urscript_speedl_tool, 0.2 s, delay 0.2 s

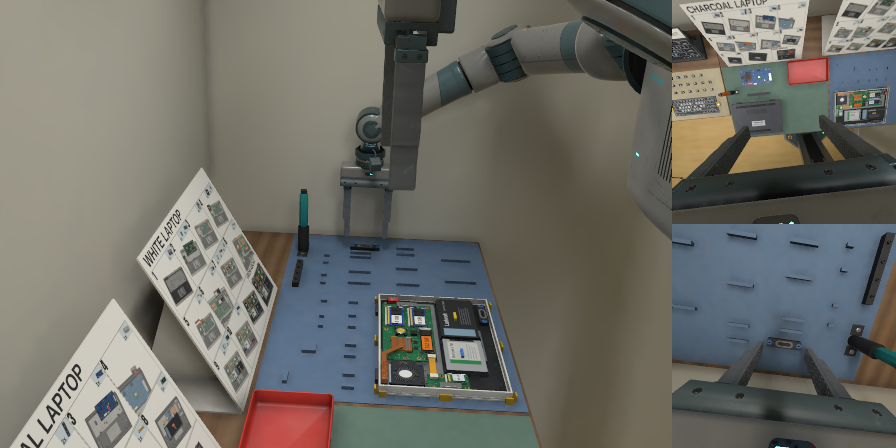R 91 692 1602, -1 100 0, -100 -1 6, 77. L 68 223 715, 0 100 0, 0 0 100, 128. Base. Camera 736, 1 39 92, 100 -3 0

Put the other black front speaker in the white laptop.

speedl(in_tool([0.002, -0.003, 0.051, 0.04, -0.02, 0.01]), a=5) # right
rq_move(101) # right
speedl(in_tool([0.000, 0.000, 0.000, 0.00, 0.00, 0.00]), a=5) # left
rq_move(0) # left
set_base([0.000, 0.000, 0.00])
